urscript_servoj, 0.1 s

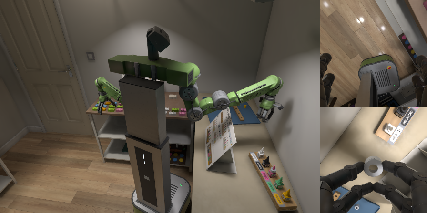R joints 63 15 90 13 110 160 -107, 304 -630 287, 1 0 -100, -90 44 -1, 24, tips 18 -20 146, 18 20 146, -18 5 142, -18 -7 142. L joints 91 -36 90 63 69 -158 141, 77 543 161, 0 0 -100, 96 -30 0, 126, tips 18 74 147, 18 -74 147, -18 -74 147, -18 74 147. Torso joints 709. Base. Camera -891 -603 1061, 71 45 -54, 50 -86 -5
servoj([1.0978, 0.2612, 1.5690, 0.2209, 1.9212, 2.7888, -1.8658]) # right
rq_move(207) # right
set_thumb([0.018, -0.020, 0.146]) # right
set_index([0.018, 0.020, 0.146]) # right
set_middle([-0.018, 0.005, 0.142]) # right
set_ring([-0.018, -0.007, 0.142]) # right
servoj([1.5829, -0.6370, 1.5703, 1.1009, 1.2030, -2.7570, 2.4588]) # left
rq_move(0) # left
set_thumb([0.018, 0.074, 0.147]) # left
set_index([0.018, -0.074, 0.147]) # left
set_middle([-0.018, -0.074, 0.147]) # left
set_ring([-0.018, 0.074, 0.147]) # left
set_torso([0.709])
set_base([0.000, 0.000, 0.0000])

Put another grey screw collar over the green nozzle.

servoj([1.2356, 0.2971, 1.5344, 0.2161, 1.9223, 2.7773, -1.9277]) # right
rq_move(236) # right
set_thumb([0.018, -0.007, 0.141]) # right
set_index([0.018, 0.000, 0.139]) # right
set_middle([-0.018, 0.000, 0.139]) # right
set_ring([-0.018, -0.002, 0.139]) # right
servoj([1.5828, -0.6379, 1.5729, 1.0996, 1.2042, -2.7587, 2.4602]) # left
set_base([0.000, 0.000, 0.0001])
